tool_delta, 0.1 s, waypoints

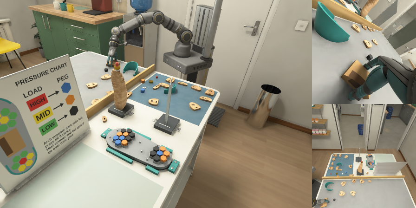R -272 579 1292, 0 100 0, -28 0 -96, 73, tips 13 -5 104, 18 77 107, 3 84 105. Base. Camera 596, 4 58 82, 100 -7 0

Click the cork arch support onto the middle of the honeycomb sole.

R500500500500500501485t500513500i500510497m500487500 B500500500
